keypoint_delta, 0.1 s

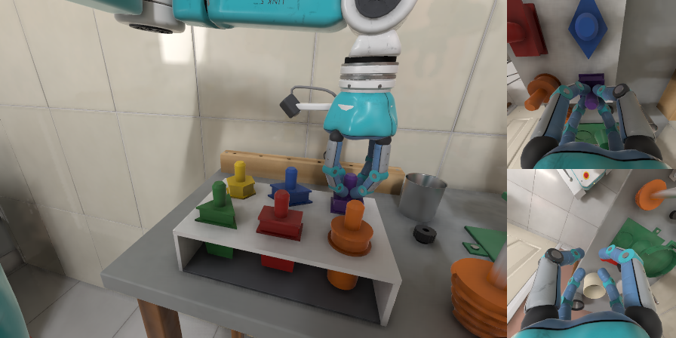R 360 18 22, 0 100 1, 57 -1 82, 32, tips 0 -23 123, 23 0 123, 0 23 123, -23 0 123. L 133 146 286, 2 100 -1, -44 1 90, 9, tips 0 12 122, 11 0 122, 0 -11 122, -11 0 122. Base. Head 44 23. Camera 246, 0 39 92, 100 0 0

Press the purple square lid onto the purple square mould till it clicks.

R502500502496501495501501503t500500499i500500500m500500500r500500500 L501498501503500491495500507t500477484i466500472m500533472r534500472 B500500500 E500500
